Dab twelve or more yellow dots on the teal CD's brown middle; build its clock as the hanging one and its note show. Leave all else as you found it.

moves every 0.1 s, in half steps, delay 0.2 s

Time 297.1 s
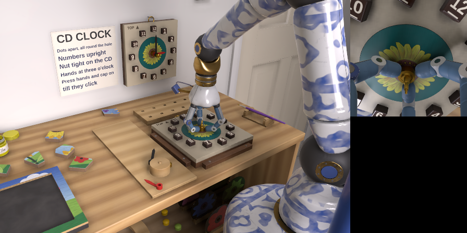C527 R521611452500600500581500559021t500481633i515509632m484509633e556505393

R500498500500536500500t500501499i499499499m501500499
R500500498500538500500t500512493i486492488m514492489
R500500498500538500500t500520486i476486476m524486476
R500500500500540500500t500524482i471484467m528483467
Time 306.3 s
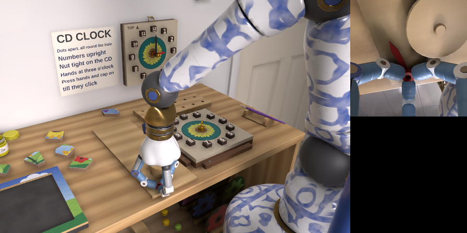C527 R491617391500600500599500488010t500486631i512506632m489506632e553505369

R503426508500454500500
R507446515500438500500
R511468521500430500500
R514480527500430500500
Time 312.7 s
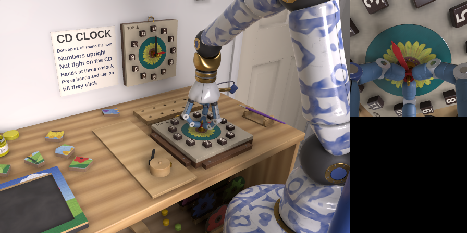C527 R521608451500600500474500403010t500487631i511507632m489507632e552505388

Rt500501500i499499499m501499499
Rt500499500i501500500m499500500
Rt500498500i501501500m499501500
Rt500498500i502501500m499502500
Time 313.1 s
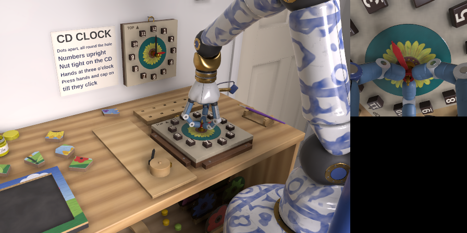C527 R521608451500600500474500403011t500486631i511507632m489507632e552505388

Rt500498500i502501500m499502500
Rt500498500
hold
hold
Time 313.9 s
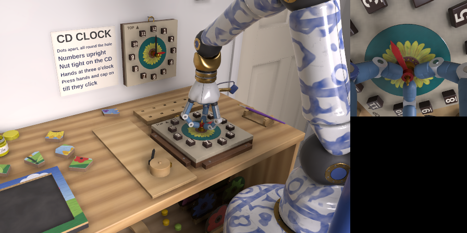C527 R521608451500600499474500404017t500483630i514508633m487509633e553505388

Rt500500502
Rt500499501i501500500
Rt500502501i497498500m503498500
Rt500502499i496497498m504497498
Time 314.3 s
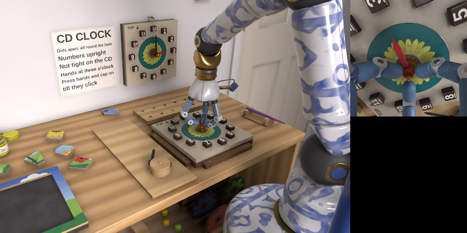C527 R521607451500600499474500404019t500483632i515509633m485509633e553505388

Rt500511494i486491490m514492490
Rt500503500i498498500m502498500
Rt500507496i490494493m510494493
Rt500514489i481489483m519489483
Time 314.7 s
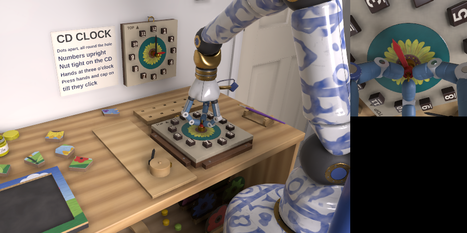C527 R521607451500600499474500404010t500486631i511506631m489506631e553505388

R500500500t500517486i478487478m522487478
Rt500515488i481489481m520489481
Rt500513490i483490484m517490484
R500504500t500511492i485491487m515491487
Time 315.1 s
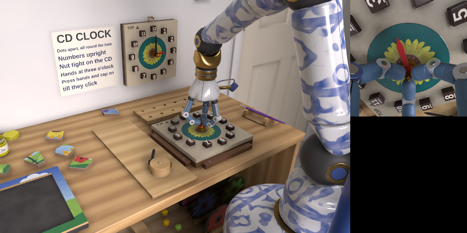C527 R521607451500600500474500404009t500487632i510506631m489506631e553505388

R500508500t500510493i486492489m514492489
R500512500t500509494i487492490m513493490
R500516500t500508494i488493490m512493490
R500520500i488493491m512493491
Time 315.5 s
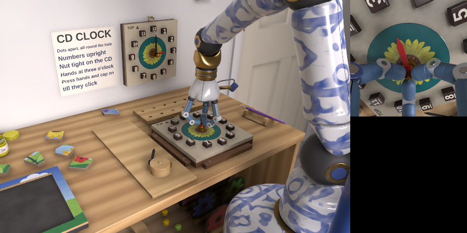C527 R521607451500600500474500404009t500487631i510506631m489506631e553505388

R500524500t500509494i487492490m513492490
R500526500t500513491i482489485m518489485
R500526498t500516489i478487480m522487480
R500530498t500519486i475485475m525485475
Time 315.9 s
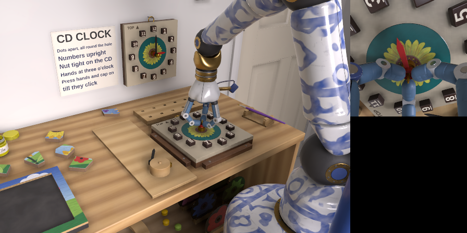C527 R521608451500600500474500403010t500487630i511507630m489507630e552505388

R500534498t500520486i474484474m526484474
R500536498i473484473m527484473
R498500500
hold
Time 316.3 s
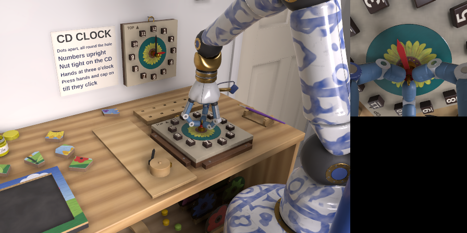C527 R521608451500600500474500403011t500487628i511507629m489507629e552505388

hold
Rt500520485i473483469m527484469
hold
hold
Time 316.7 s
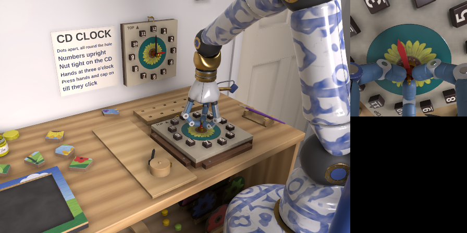C527 R521608451500600500474500403009t500488629i511507632m489507632e553505388

R500500500t500518486i475484472m525484472
hold
hold
hold
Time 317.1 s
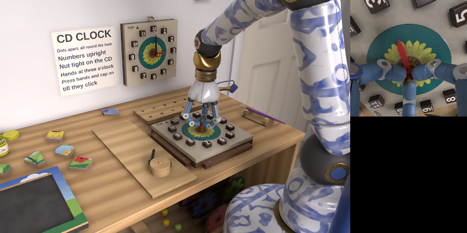C527 R521608451500600500474500403009t500488630i511507632m489507632e553505388

Rt500512492i483489485m517489485
Rt500502499i496498498m504498498
Rt500499500i501500500m499500500
Rt500498500i501501500m499501500
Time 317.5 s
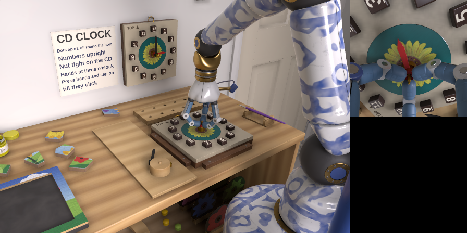C527 R521608451500600500474500403009t500488630i511507632m489507632e553505388

Rt500497500i502502500m498501500
Rt500497500i503502500m497502500
Rt500497500i504503500m495503500
Ri504502500
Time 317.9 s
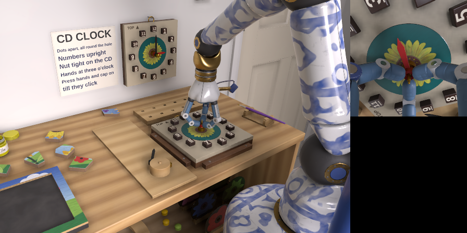C527 R521608451500600500474500403012t500486630i512508632m488507632e553505388

Rt500497502i503501501m497501501
hold
Rt500498502
Ri501500500
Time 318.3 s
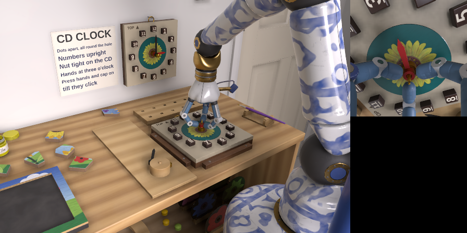C527 R521608451500600499474500404021t500483630i516510632m484510632e553505388

R500492500
R498472498t500499500
R487458485500510500500
R463458459500532500500
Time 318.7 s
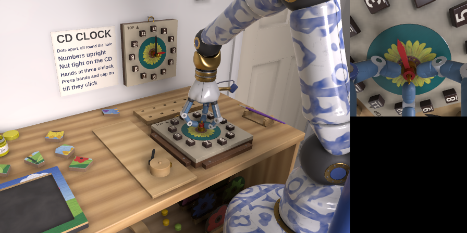C527 R521607451500600499474500404023t500481632i517510632m483510633e553505388

R438468439500552500500
R427484427498566500500
R425498425498572500500
R425502425498572500500
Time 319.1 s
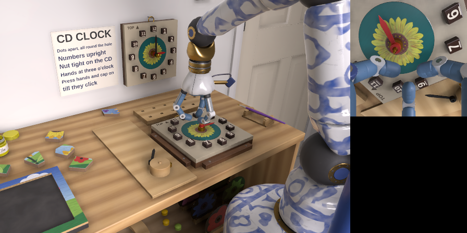C527 R513599444500600500455500411024t500480632i517510632m483510633e558503385

R423504422498574500500e468508468
R423506424498574500500e463512463
R429512429500566500500e461514463
R442526442500552502500e458516469
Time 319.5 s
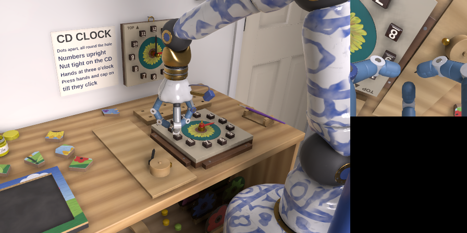C527 R497599428500600500416500445024t500480632i517510632m483510633e554504379

R461538459500534502500
R481542481498518502500
R494534496
R500518502
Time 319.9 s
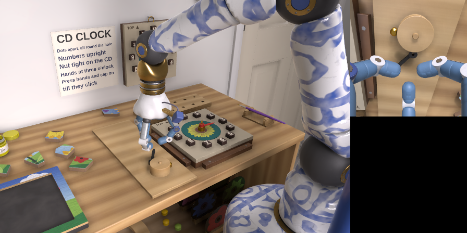C527 R485604416500600500402500480024t500480632i517510632m483510633e545507372

hold
hold
R502508500
R502518502502500500500
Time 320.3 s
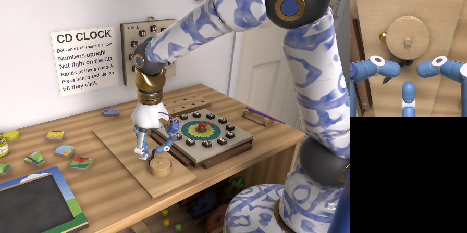C527 R484609415500600500401500483024t500480632i517510632m483510633e543509372

R502522502
R502522502
R502522500
R500522500
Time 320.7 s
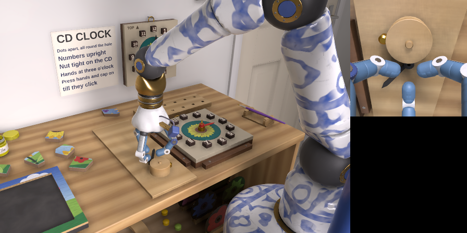C527 R484612415500600500401500483024t500480632i517510632m483510633e541509372

R500520500
R500518500
R500510500
hold
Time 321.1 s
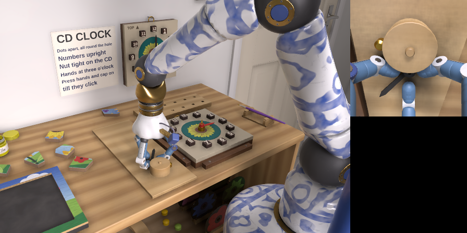C527 R485617415500600500401500483024t500480632i517510632m483510633e539510372

Rm499500500
Rt500500501
Rt500503501i498499501m502499501
Rt500505501i496498501m504498501
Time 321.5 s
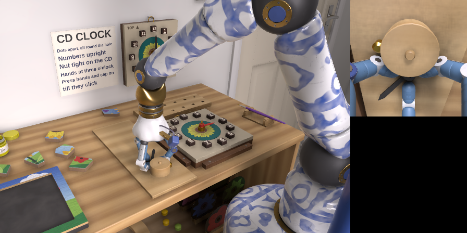C527 R484618415500600500401500483023t500480632i517510632m483510632e538511372

Ri496497500m504498500
Rt500504500i496497500m505497500
Rt500504500i496497500m505497500
Rt500504500i496497500
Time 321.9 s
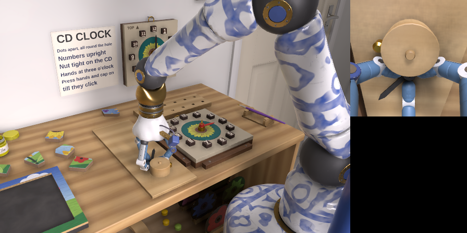C527 R484618415500600500401500483017t500484633i514509633m486508633e538511372

Rt500499500i499500500m501500500
Rt500501498i497498497m503498497
Rt500503497i494497495m506497495
Rt500505497i493496495m508496495
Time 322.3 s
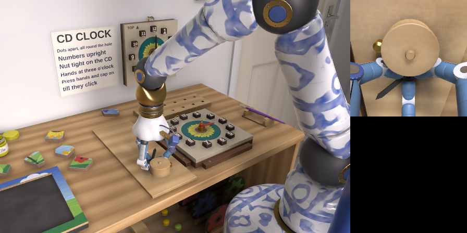C527 R484617415500600500401500483012t500486633i512507633m488507633e538511372

Rm507497496
hold
Rm506496496
hold
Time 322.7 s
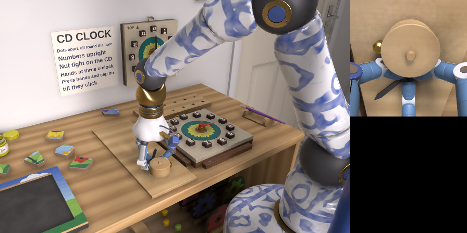C527 R484618415500600500401500483010t500486632i511506631m489506632e538511372

R500498500
R500484500
R500464500
R500436500500496500500
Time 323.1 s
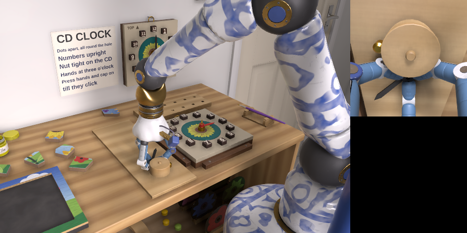C527 R484618415500600500401500483010t500486632i511506631m489506632e538511372

R502418504500492498500e540482503
R522420524500480498500e547480513
R545436545500466500500e552480526
R565462567500460500500e548482531
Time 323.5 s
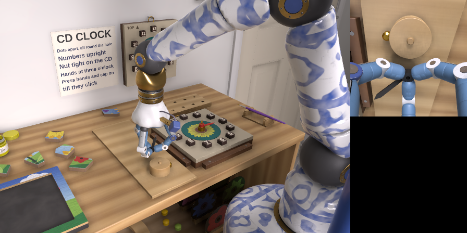C527 R485606416500600501402500481010t500486632i511506631m489506632e545508373

R577486576500458498500
R581498580500458498500
R580500582500458500500
R579500580500458500500
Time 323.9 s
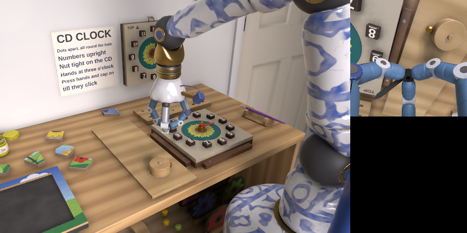C527 R497597428500600500410500456010t500486632i511506631m489506632e555504379

R571502573500462498500
R564504563502472498500
R549510550502482498500
R530520530502490498500
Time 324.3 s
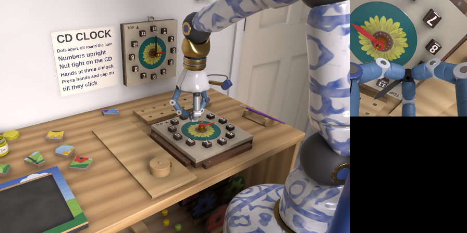C527 R513597444500600499427499431010t500486632i511506631m489506632e559503384

R513526515
R504518504
hold
hold
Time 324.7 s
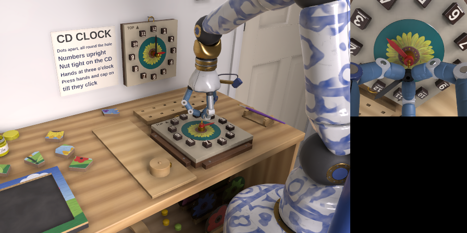C527 R521601451501600500434500425010t500486632i511506631m489506632e556504387

hold
R500502498500496500500
R498506496500488500500
R498510496500486500500
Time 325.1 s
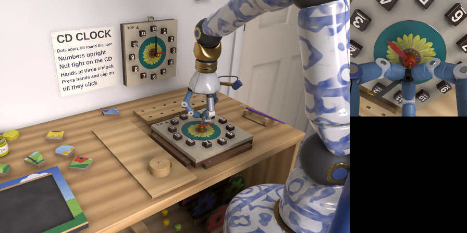C527 R521601451501600500434501425010t500486632i511506631m489506632e556504387

R498512498500490500500e488504497
R500512500i495497497m506495496
R500510500
R500510500
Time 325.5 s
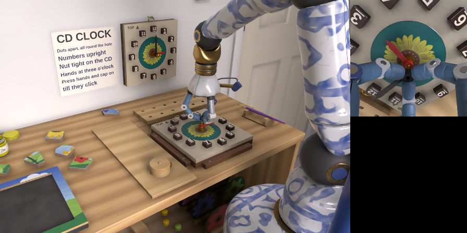C527 R520603451501600500439500420010t500486632i511506631m489506632e555504387

R500512500
R500512500
R500510500
R500510500
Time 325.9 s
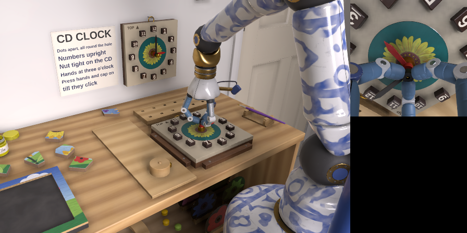C527 R520606451501600500440501420010t500486632i511506632m489506632e553505387

R500498500
hold
hold
hold
